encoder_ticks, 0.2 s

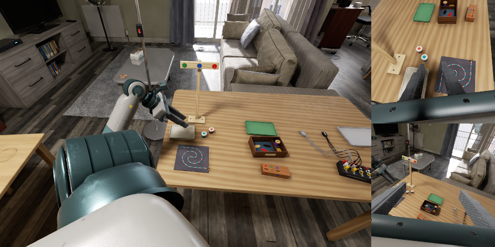R joints 69 22 -16 108 -91 87 -3, 606 -40 1283, 24 91 -35, 97 -26 0, 128. L joints -17 34 57 124 -106 97 -29, 391 562 876, 65 -22 -73, -33 -95 0, 39. Torso joints 668. Camera 97 72 1399, 38 62 -68, 85 -53 0
2829,2293,1863,3276,1016,3040,2012,128,1854,2432,2699,3459,838,3148,1722,39,668

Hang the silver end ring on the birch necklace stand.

2829,2293,1862,3276,1016,3040,2012,128,1818,2414,2642,3428,762,3138,1676,32,668
